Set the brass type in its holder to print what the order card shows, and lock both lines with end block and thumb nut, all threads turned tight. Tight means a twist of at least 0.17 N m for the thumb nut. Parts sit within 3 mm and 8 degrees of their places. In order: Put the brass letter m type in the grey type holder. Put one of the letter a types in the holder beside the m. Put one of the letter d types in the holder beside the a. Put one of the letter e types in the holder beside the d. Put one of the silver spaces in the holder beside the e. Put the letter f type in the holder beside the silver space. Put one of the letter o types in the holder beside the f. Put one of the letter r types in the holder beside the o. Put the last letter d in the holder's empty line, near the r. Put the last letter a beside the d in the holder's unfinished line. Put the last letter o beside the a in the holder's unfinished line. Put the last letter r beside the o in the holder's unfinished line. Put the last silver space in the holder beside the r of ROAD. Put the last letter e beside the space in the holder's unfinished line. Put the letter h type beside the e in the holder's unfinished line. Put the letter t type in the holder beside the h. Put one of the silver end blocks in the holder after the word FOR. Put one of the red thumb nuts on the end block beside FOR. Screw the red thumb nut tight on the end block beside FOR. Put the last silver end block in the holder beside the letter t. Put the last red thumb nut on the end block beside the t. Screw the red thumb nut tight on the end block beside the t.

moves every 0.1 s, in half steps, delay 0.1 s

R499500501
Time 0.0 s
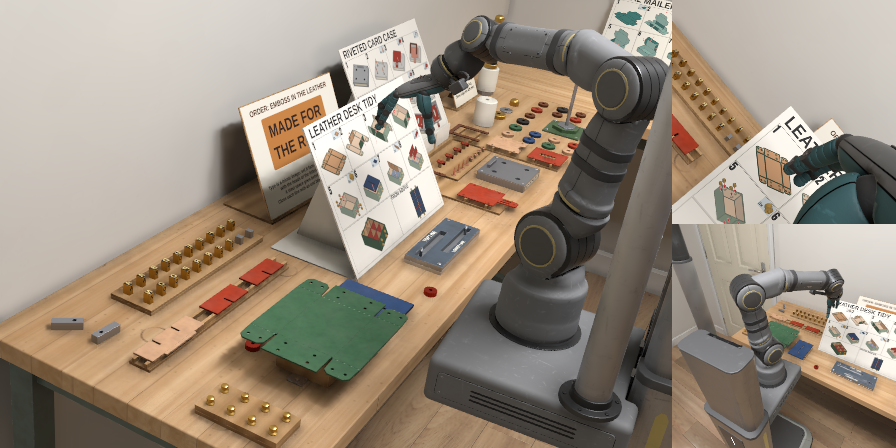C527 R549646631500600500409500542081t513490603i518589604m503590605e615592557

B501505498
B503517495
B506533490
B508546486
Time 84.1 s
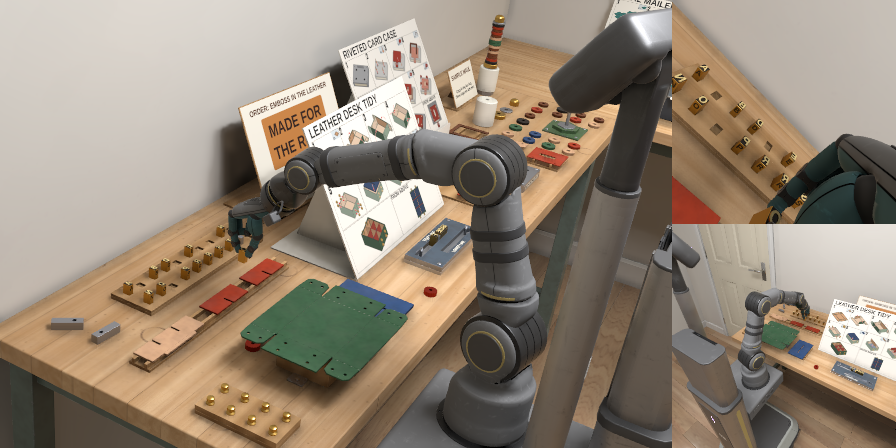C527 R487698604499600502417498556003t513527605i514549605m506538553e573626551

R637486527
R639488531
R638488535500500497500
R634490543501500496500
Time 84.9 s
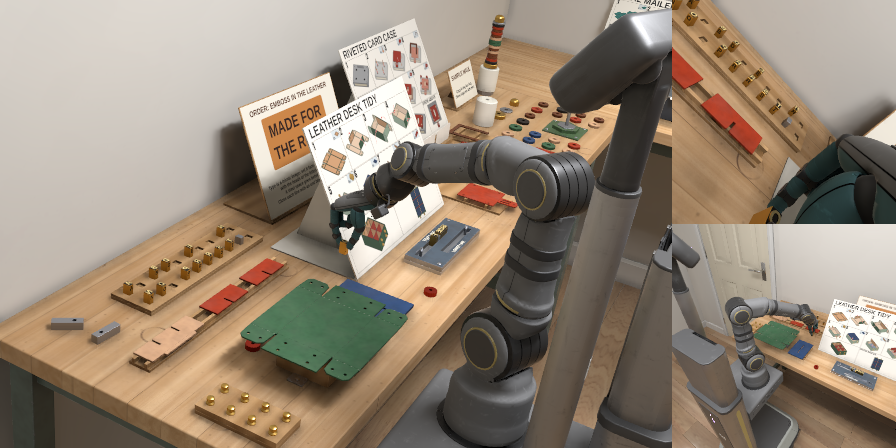C527 R531695616501600504418499557003t513527605i514549605m506538553e591624538

R612508584501498498500
R607512593503496497500
R600514598501494496500
R592518604498492490500
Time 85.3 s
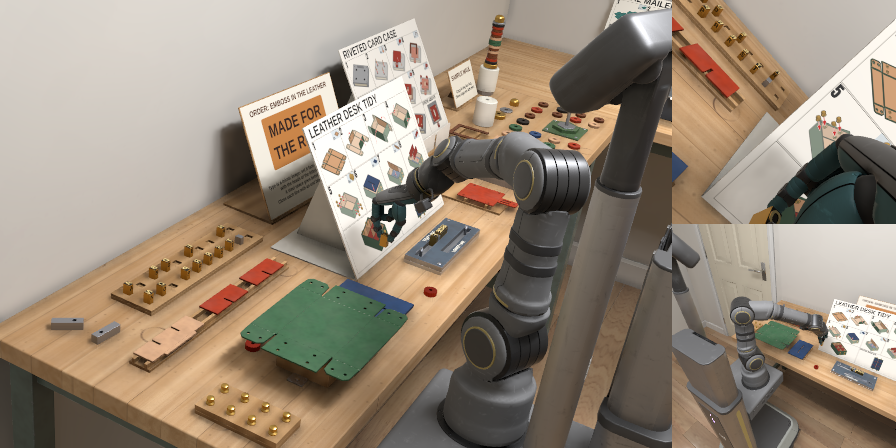C527 R549696629502600505417499556003t513527605i514549605m506538553e590624543

R587520608493492484500t502512496
R579522611490494478500
R571524608489496475500
R559524597491498479500
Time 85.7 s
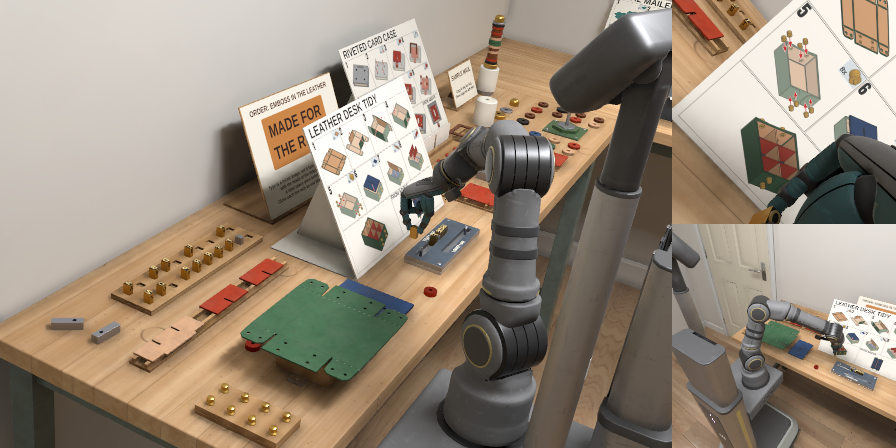C527 R564699645509600502415506552003t513528604i514549605m506538553e581627559

R549524581493500484500
R533524557496500489500
R520526535
R510520516
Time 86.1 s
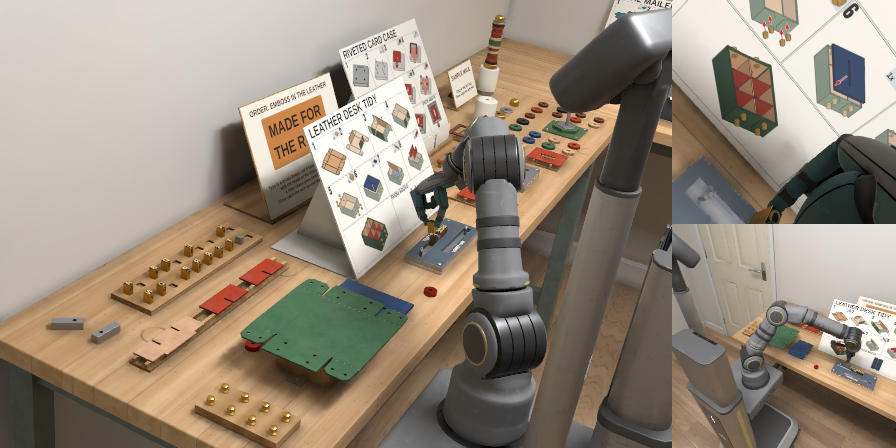C527 R573702659519598497416518551003t513528604i513549605m506538553e577634575

hold
hold
hold
hold
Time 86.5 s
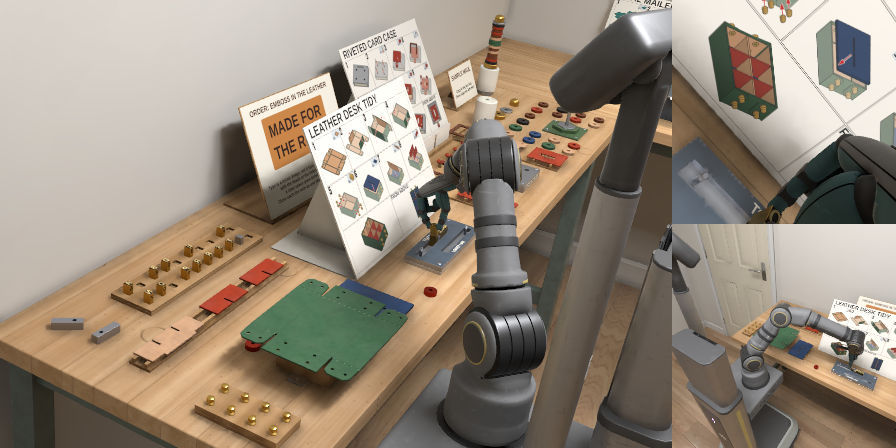C527 R575705661520598497416518551003t513528604i513549605m506538553e577636577

hold
hold
R497498500
hold
hold
R498500499
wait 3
R500510500
R500518500
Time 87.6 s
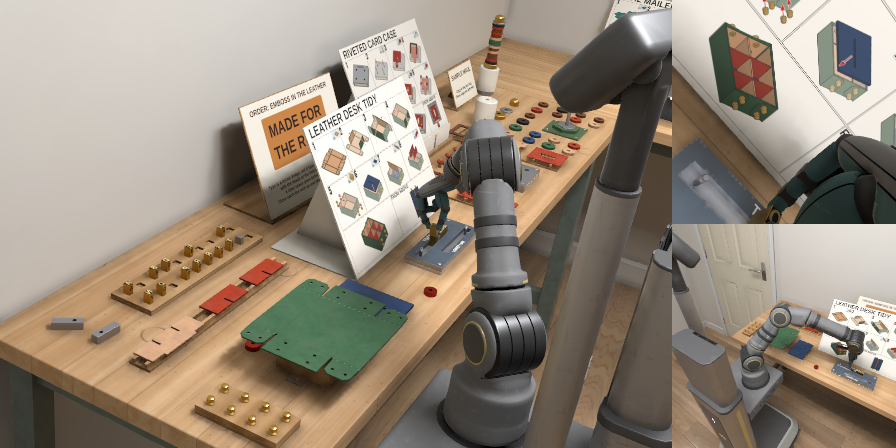C527 R574705661520598497416518551003t513528604i513549605m506538553e577636577

R497526500
R497524500
R496520502
R495514503
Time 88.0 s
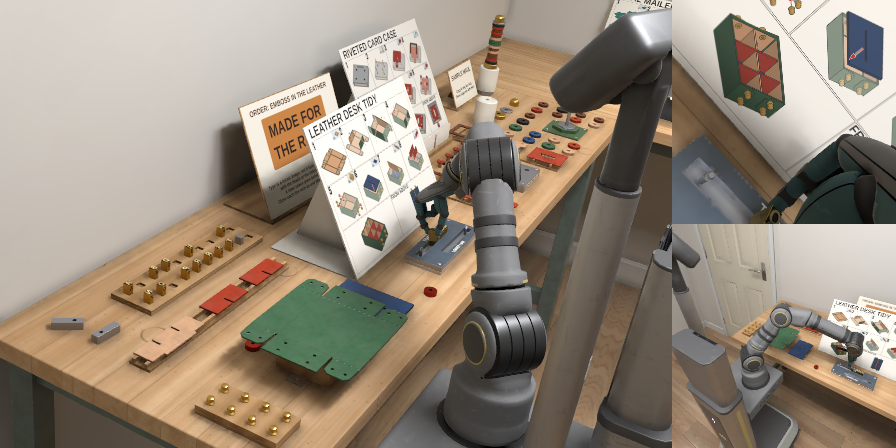C527 R574708661520598497416518551003t513528604i513549605m506538553e577636578

R493508505
R493504505502500501500
R497504503505500510500
R503506500510500516500
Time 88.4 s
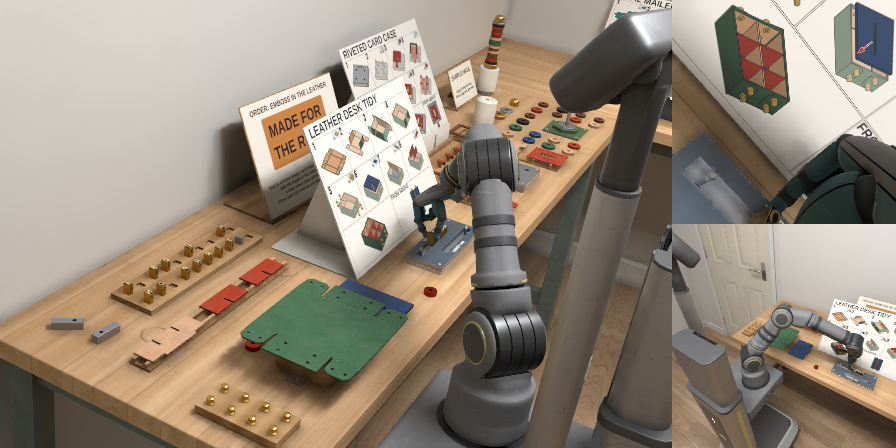C527 R573710662520598497416518551003t513527604i514549605m506538553e576637578

R507508498513500524500
R510508498515500526500
R508508499513500522500
R509504502508500515500
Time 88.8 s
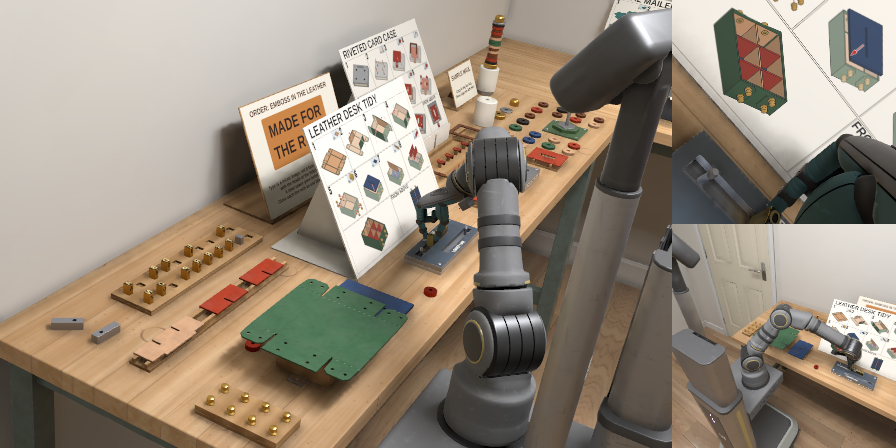C527 R574711662509600503415506552004t513527604i514549605m506538553e580636578

hold
hold
hold
hold
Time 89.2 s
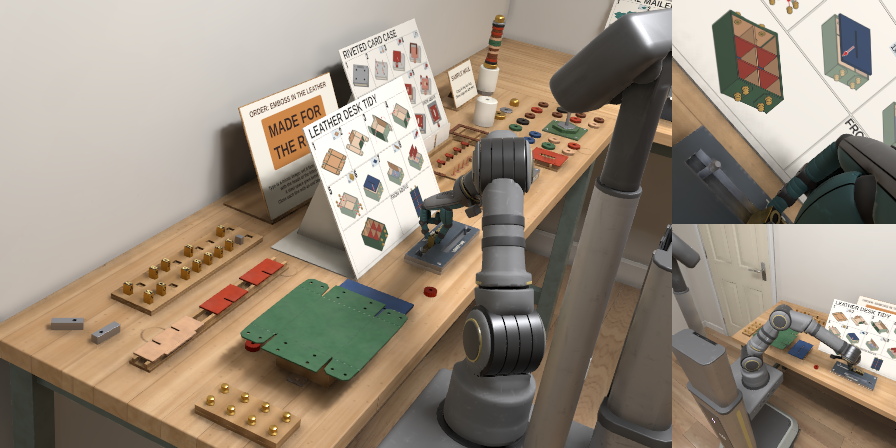C527 R575712662503600507414499552003t513527604i514549605m506538553e582635578

Rt501506499i501495499
R498498499t499500500i500499500
Rt500499500i500501500
Rt500498500
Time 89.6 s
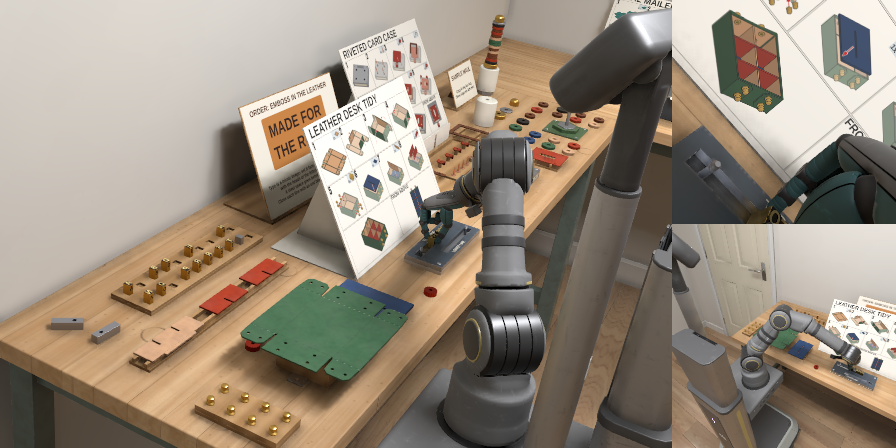C527 R575712662502600507414499552005t513526605i514550606m506538553e582635578

R499498502t501498500i500502500
Rt500497500i499503500
Rt500495500i500507500m500499503
R500498500t499497500i499506500m500498504
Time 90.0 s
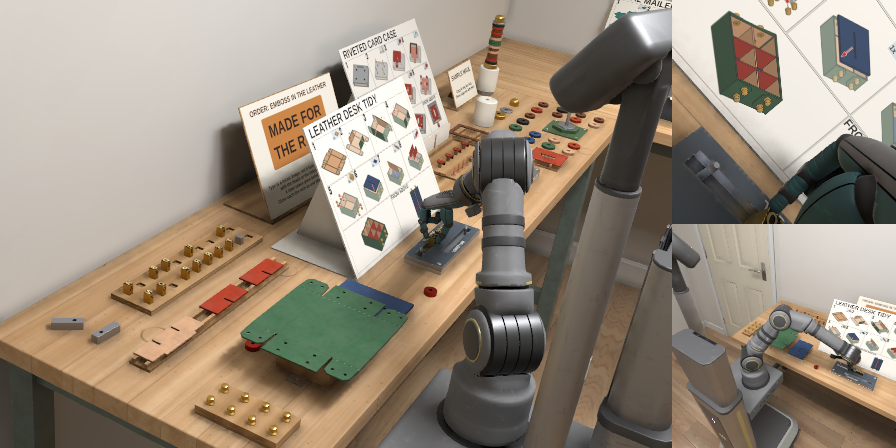C527 R575712662503600507414499552009t513523605i513553606m506538553e582635578

R500492500m500499506
R498482499m499500505
R494466492m500500502
R484454481m500500502
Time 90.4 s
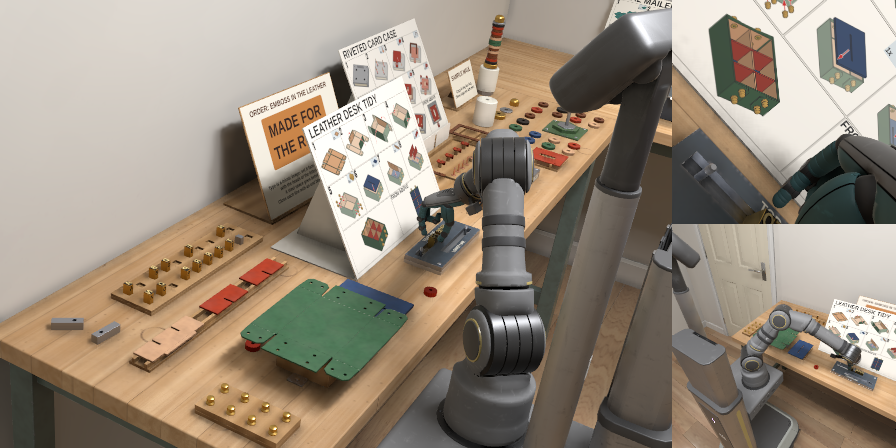C527 R575710662502600507414499552014t513521605i513558606m505536559e582635577

R468450460m500500502
R451454437
R433460415m500500502
R424462401499500502500
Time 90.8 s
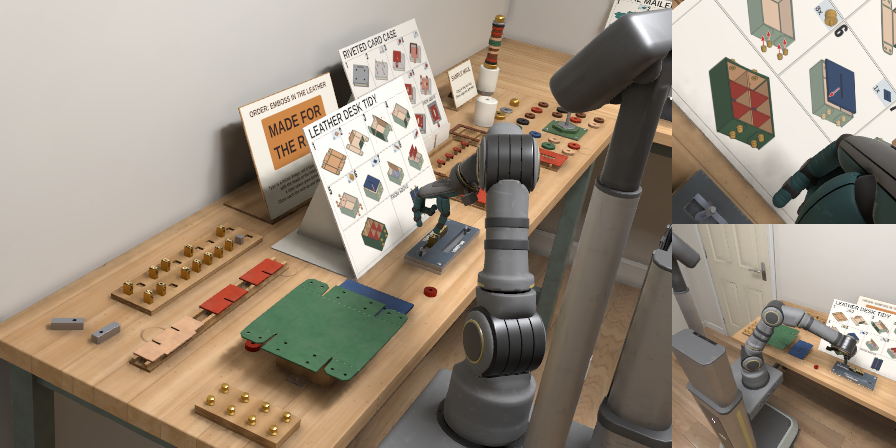C527 R570703655503600507414499552014t513521605i512558606m505536561e581631570

R418466396
R416466395
R412470397497498500500
R408470398
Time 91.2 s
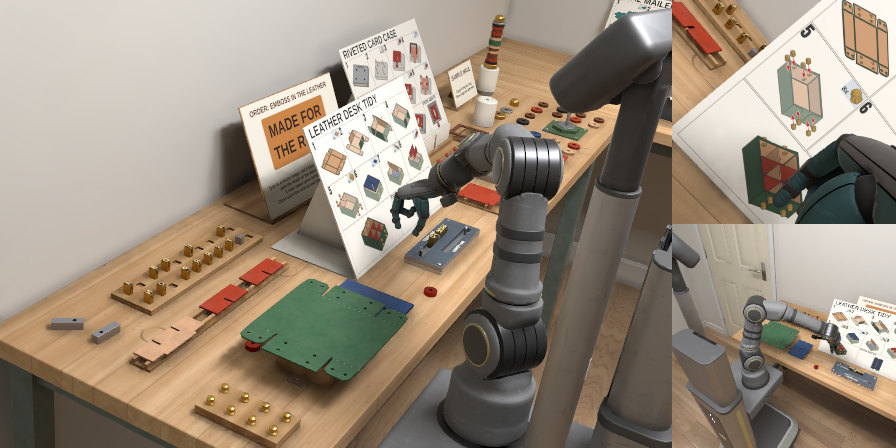C527 R557697639502600507415498552014t513521605i512558606m506536562e585625553

R400474405496498502500
R395478411
R387484423
R380492435
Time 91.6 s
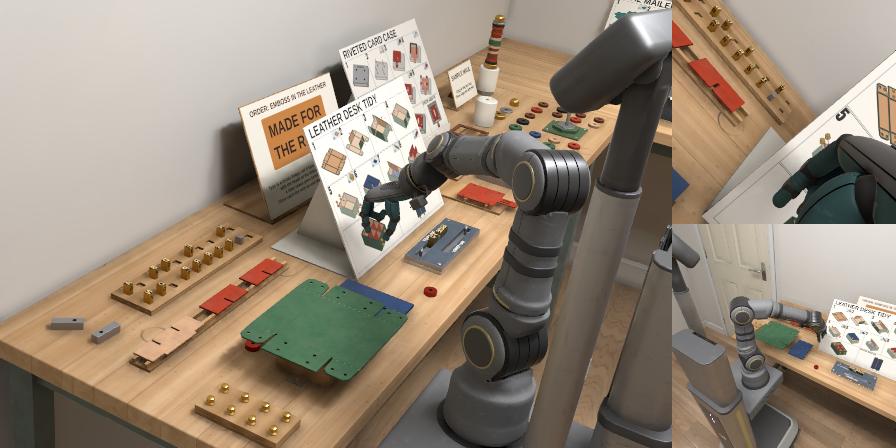C527 R541693623501600506414498551014t513521605i512558606m506536562e590624541

R371500451497500503500
R365508467
R362516483496500502500
R362520496
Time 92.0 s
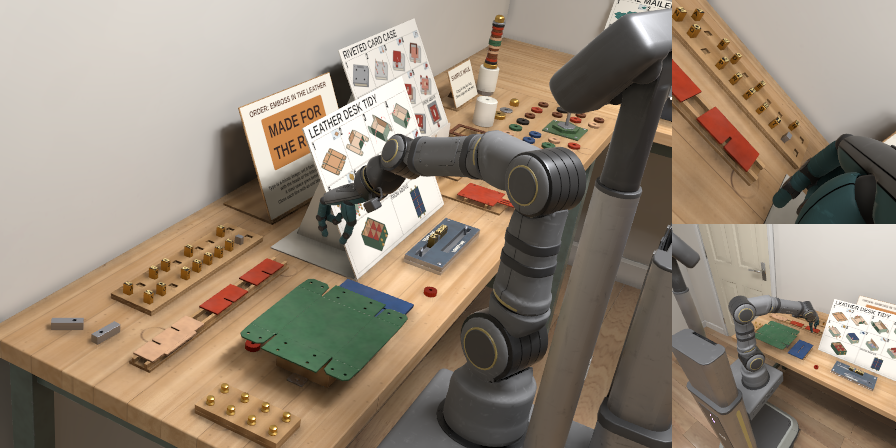C527 R520693615501600505414498551014t513521605i512558606m506536562e588624541

R361526506
R362528514497500503500
R364532518
R366532523497502503500
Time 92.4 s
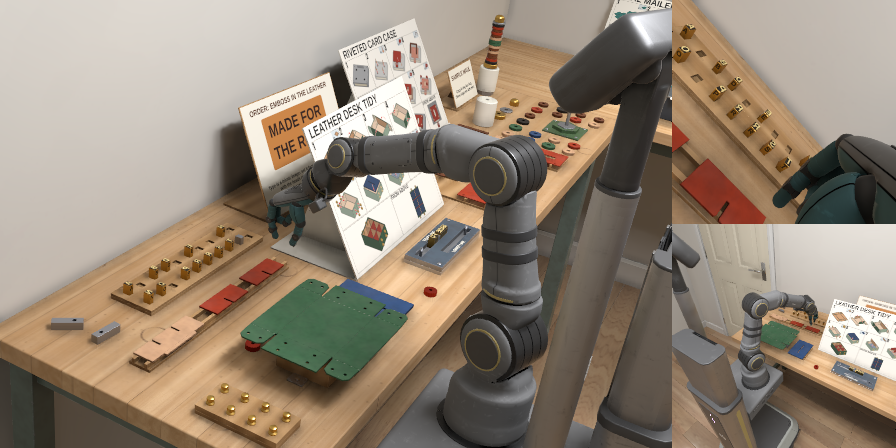C527 R498697616501600503414499551014t513521605i512558606m506536562e577625551

R369532525497502503500
R373532526
R390532525
R409532520499500502500
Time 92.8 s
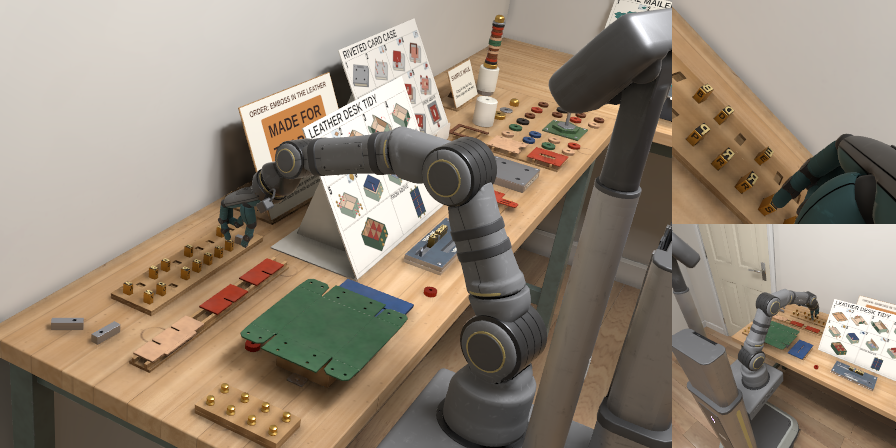C527 R477702620500600501415500552014t513521605i512558606m506536562e562632561

R440532515
R468532510
R488524505
hold
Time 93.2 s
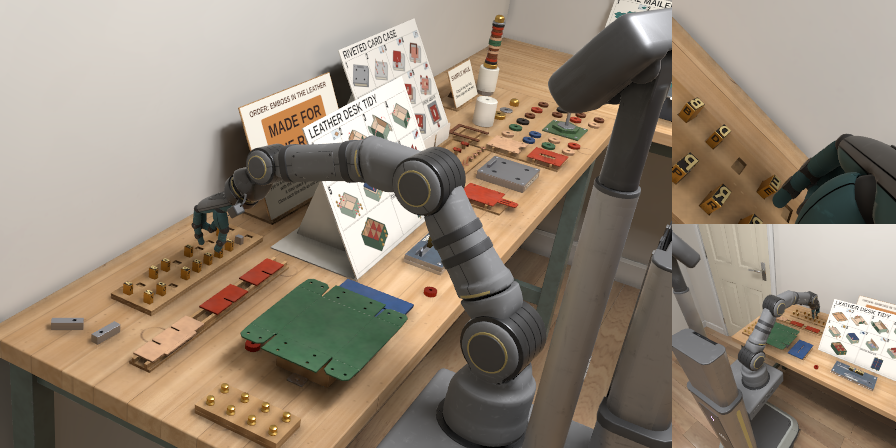C527 R467707622500600500415500552014t513521605i512558606m506536562e553639566

hold
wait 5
R500500503
hold
hold
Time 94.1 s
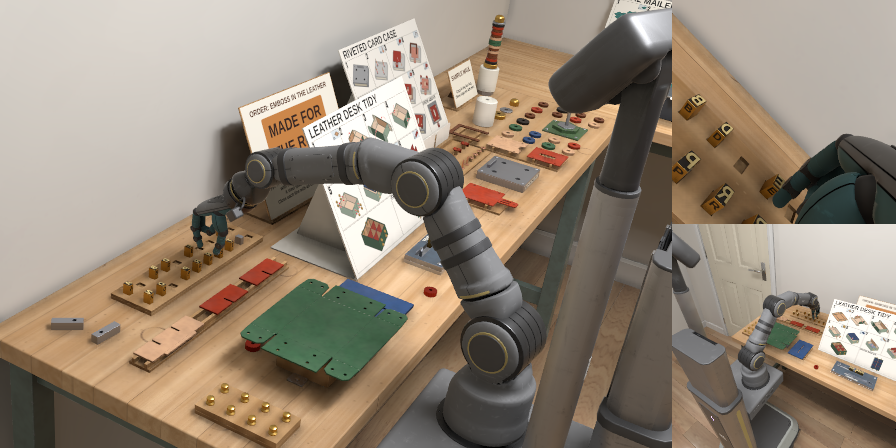C527 R467708622499600500415499552014t513521605i512558606m506536562e552640566

R502498501
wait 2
R500516500t500506500i500493500
R500532500
R500534500t500506500i501493500
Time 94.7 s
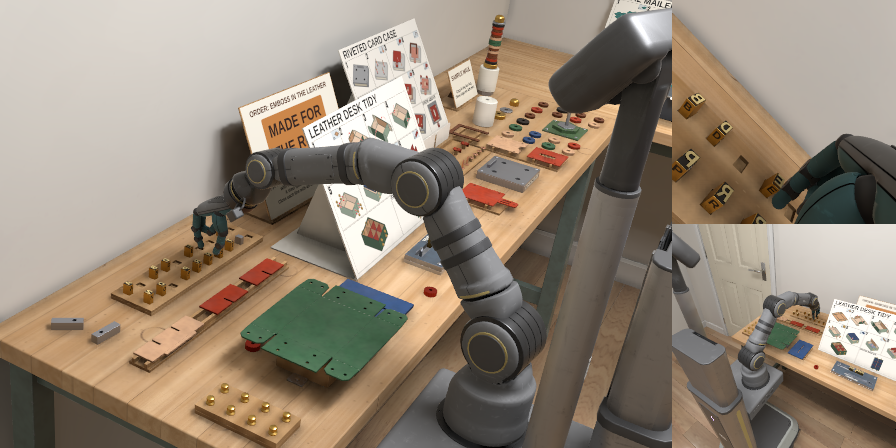C527 R467709622500600500415499552010t513523605i512555606m506536562e552640566

Rt500506500i501493500
Rt500505500i501493500
Rt500503499i500495499
Rt501507497i502492496m500501499
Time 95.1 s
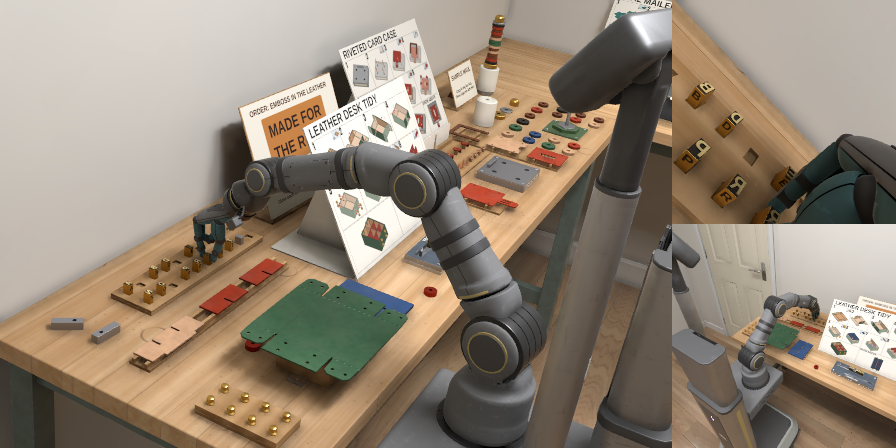C527 R467712622499600501415499552004t513527605i513550607m506536562e551641567

Rt501512496i502488495m500500497
Rt501512496
R500498500m500500497
R500488500m500500497
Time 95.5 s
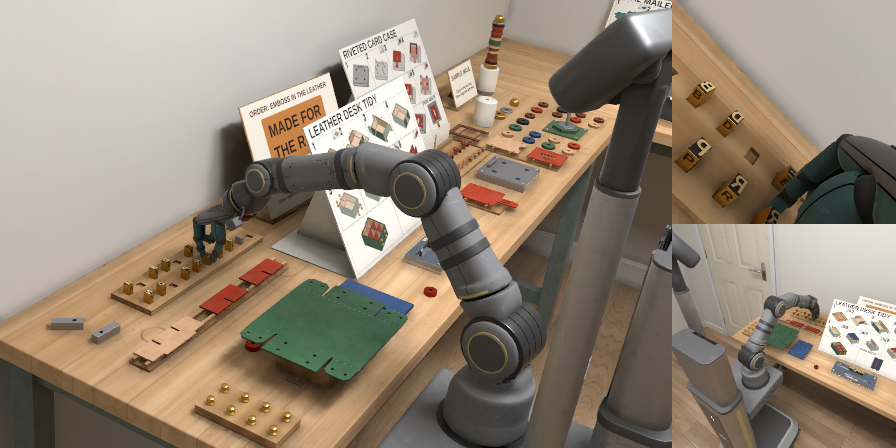C527 R467713622500600500415499552003t513528605i513549606m506536560e551641567

R502474501
R506450500
R515436497m500500497
R549434492502500501500
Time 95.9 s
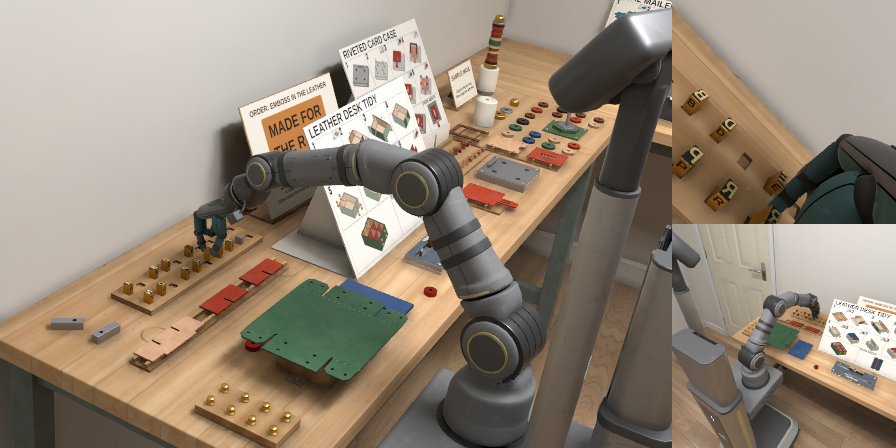C527 R468708622499600500415499552003t513528604i513549606m506536557e552640566

R585446483503502500500
R619458477503504500500m500500498
R633468473503508497500
R641474473503508497500
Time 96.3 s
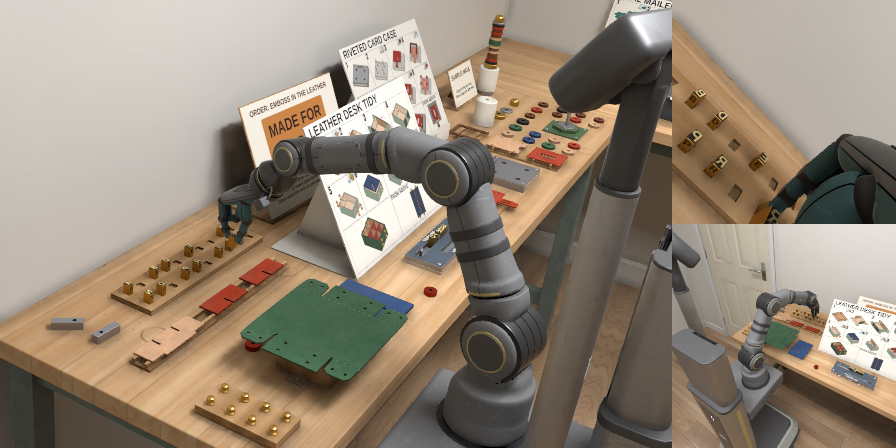C527 R481700619499600502415498553003t513528604i513549606m506537554e562632561

R644476475501508496500m500501499
R646478479
R646478485500502497500
R647482493503500497500
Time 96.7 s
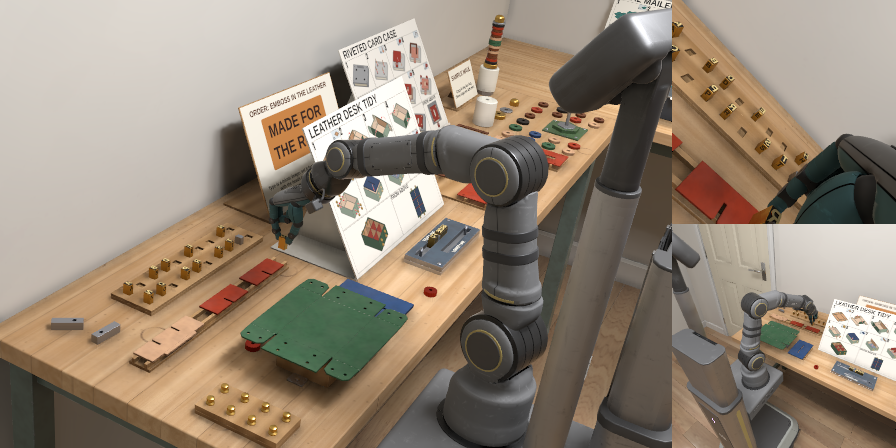C527 R504696615500600503417498556003t513528604i513549606m506537553e577625550

R648484502
R645490518
R642496536500500497500
R634504556501500496500
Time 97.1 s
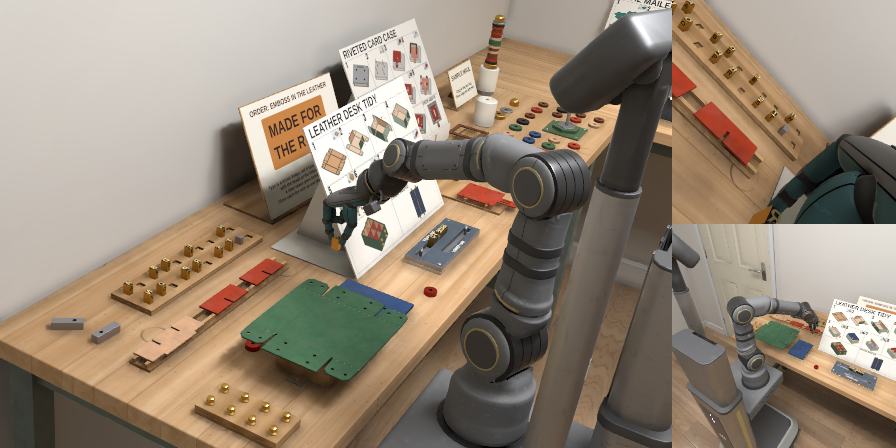C527 R527693616501600505417498556003t513528604i513549606m506538553e589624539

R625510575
R615514590501498496500
R606518600501496496500
R600522608498492490500
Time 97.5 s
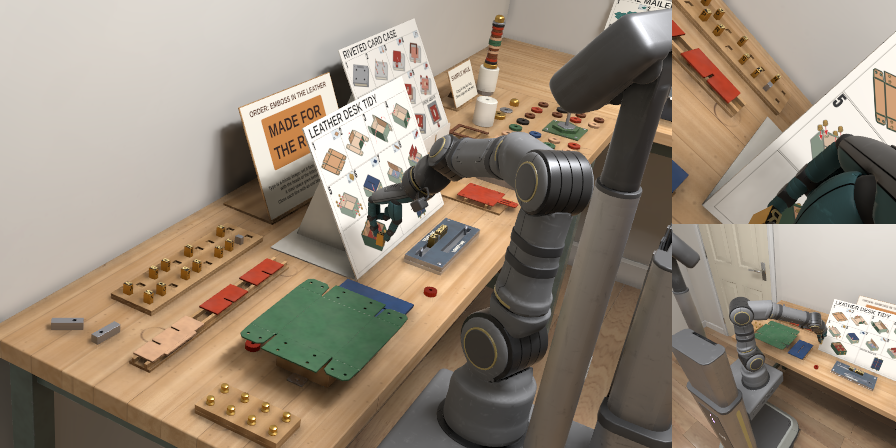C527 R547695628502600505417499556003t513528604i513549606m506538553e591624541

R593526613494492485500
R588526613491492479500
R580528610488496477500
R570526596490498478500
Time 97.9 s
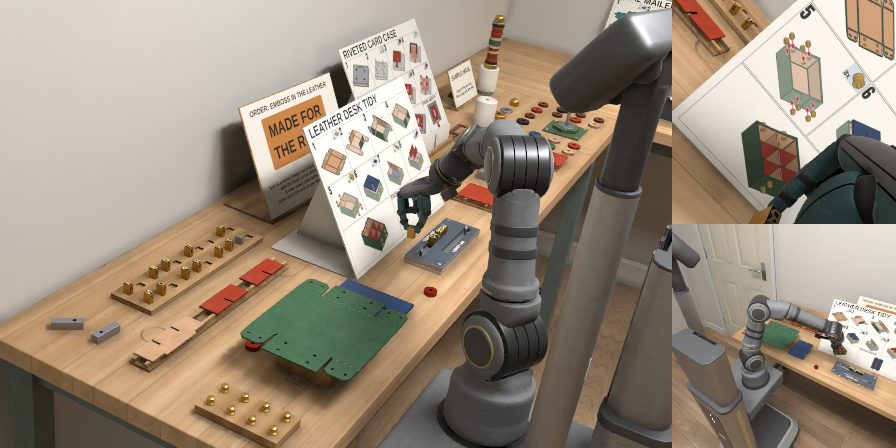C527 R563699645510599502415508552003t513528604i513549606m506538553e582626556

R558526580491500482500
R542526556
R526526535
R511520517500500497500
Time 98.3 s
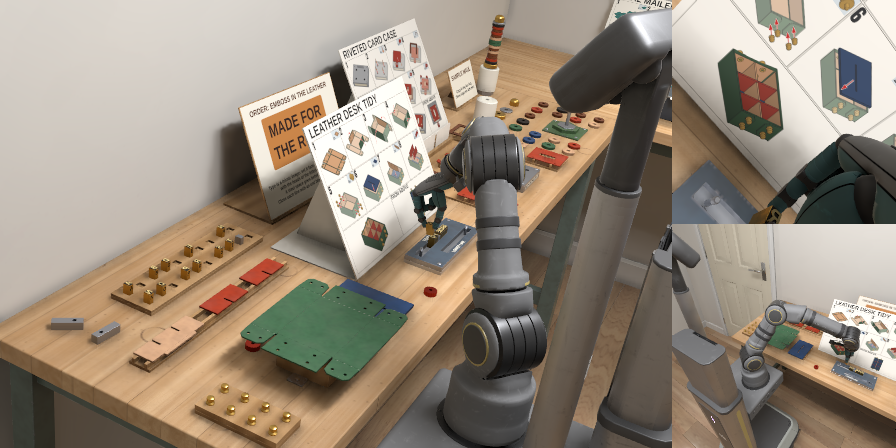C527 R572703658519598497416518551003t513528604i513549606m506538553e577633572

hold
hold
hold
hold
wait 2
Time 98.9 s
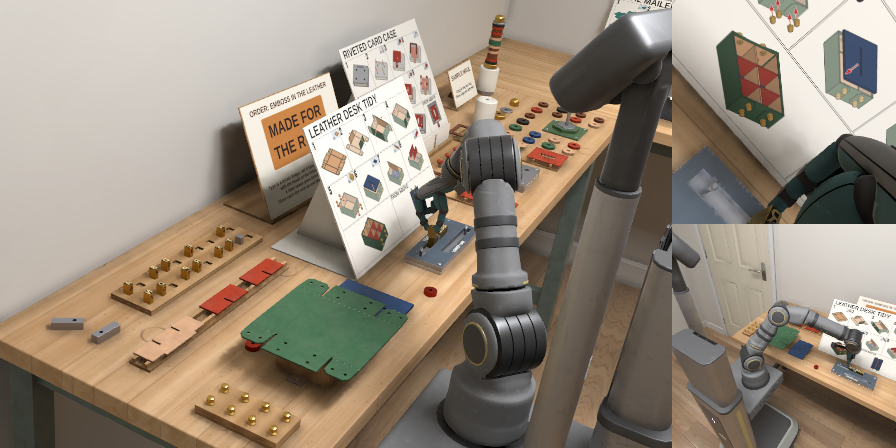C527 R573705659520598497416519551003t513528604i513549606m506538553e576634575

hold
R498500499
hold
Rt502510497
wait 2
R497508500
R497518500
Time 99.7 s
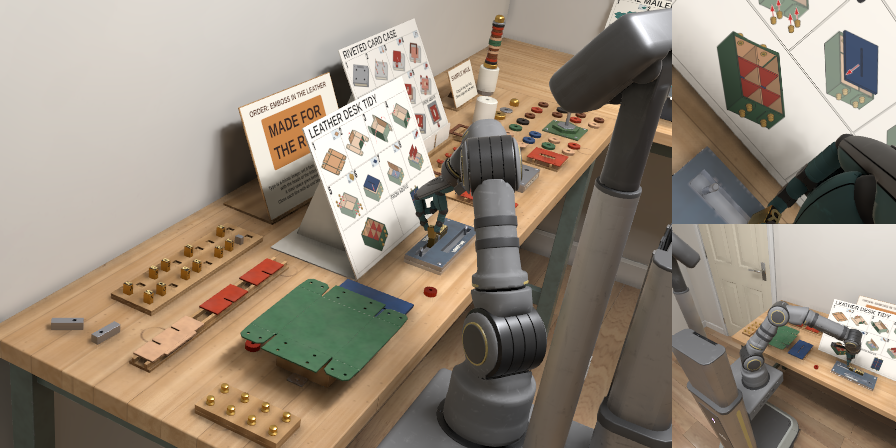C527 R573705659520598497416519551003t513528604i513549606m506538553e576634575

R497526500
R499526502
R496520502
R495514503
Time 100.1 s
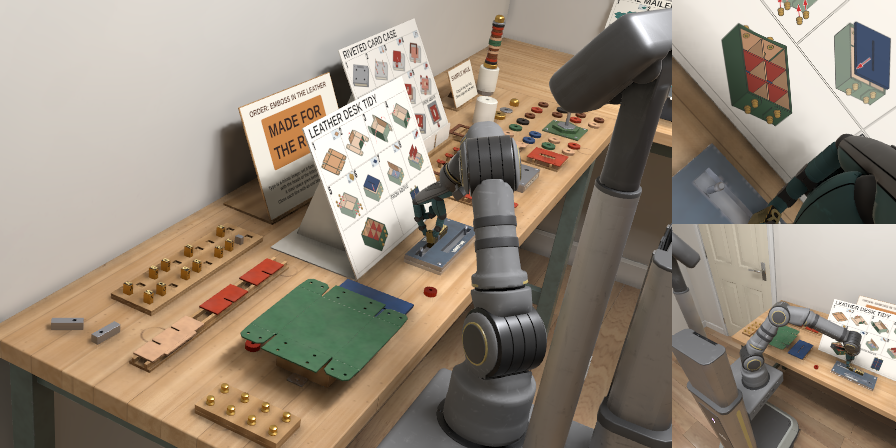C527 R573708659520598497416519551003t513528604i513549606m506538553e576635576

R493508505
R493504505502500501500
R499504502506500508500
R503504500511500517500
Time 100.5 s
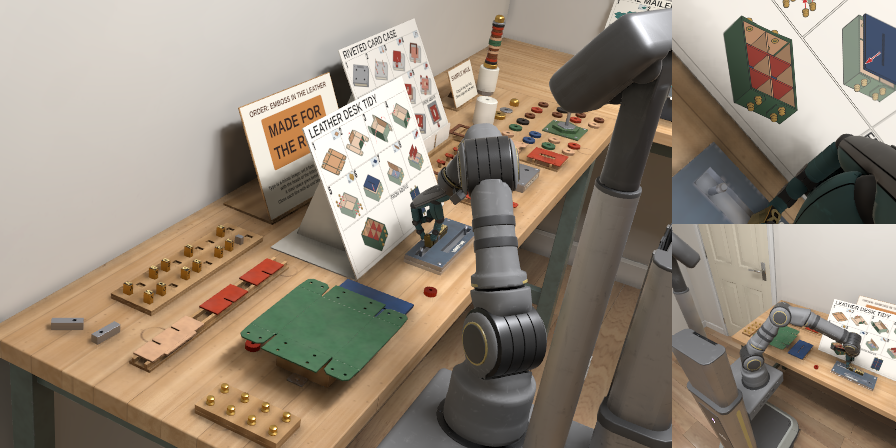C527 R572710659520598497416519551003t513527605i513549606m506538553e576636576

R508508499513500524500
R511510499514500527500
R510508501510500522500
R507504501508500515500
